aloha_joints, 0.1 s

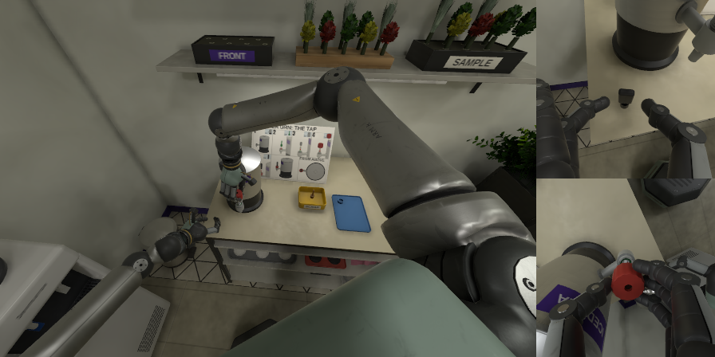R joints 101 18 -118 81 -66 15 29, 591 -114 213, -1 1 -100, -56 83 2, 32, tips 0 -23 144, 23 17 145, 0 27 147, -23 17 145. L joints 29 33 -60 93 -18 -25 139, 596 15 84, 57 -55 -61, -69 -72 1, 39, tips 0 29 145, 23 -96 135, 0 -28 146, -23 -103 129. Torso joints 857. Base. Head -25 47. Camera 129 -33 784, 62 -28 -73, -42 -91 0
[0.508, 0.584, -1.045, 1.627, -0.315, -0.433, 2.418, 0.31, 0.000, 0.029, 0.145, 0.023, -0.096, 0.135, 0.000, -0.028, 0.146, -0.023, -0.103, 0.129, 1.765, 0.312, -2.064, 1.418, -1.159, 0.261, 0.513, 0.26, 0.000, -0.023, 0.144, 0.023, 0.017, 0.145, 0.000, 0.027, 0.147, -0.023, 0.017, 0.145, 0.857, 0.000, 0.000, 0.000, -0.429, 0.817]

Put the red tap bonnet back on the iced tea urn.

[0.508, 0.584, -1.045, 1.628, -0.315, -0.434, 2.418, 0.31, 0.000, 0.029, 0.145, 0.023, -0.100, 0.132, 0.000, -0.028, 0.146, -0.023, -0.103, 0.129, 1.760, 0.310, -2.065, 1.414, -1.156, 0.259, 0.511, 0.14, 0.000, -0.013, 0.141, 0.023, 0.015, 0.144, 0.000, 0.012, 0.144, -0.023, 0.016, 0.145, 0.857, 0.000, 0.000, 0.000, -0.428, 0.817]
